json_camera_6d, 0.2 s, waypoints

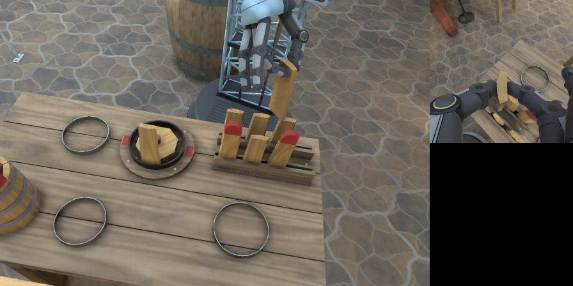R 159 -171 713, 36 90 25, -85 43 -29, 9, tips 0 -17 175, 30 97 176, 0 15 177, -30 94 176. Base. Camera 1630, 7 -58 -81
{"arm": {"position": [0.159, -0.171, 0.713], "rotation": [0.371, 0.111, -0.922, -0.855, 0.429, -0.292], "gripper": 0.009, "thumb": [0.000, -0.017, 0.175], "index": [0.030, 0.097, 0.176], "middle": [0.000, 0.015, 0.177], "ring": [-0.030, 0.094, 0.176]}, "base": [0.000, 0.000, 0.000]}

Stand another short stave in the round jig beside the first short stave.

{"arm": {"position": [0.098, -0.185, 0.711], "rotation": [0.214, 0.155, -0.965, -0.956, 0.235, -0.174], "gripper": 0.000, "thumb": [0.000, 0.001, 0.167], "index": [0.030, 0.098, 0.175], "middle": [0.000, -0.014, 0.162], "ring": [-0.030, 0.094, 0.176]}, "base": [0.000, 0.000, 0.000]}
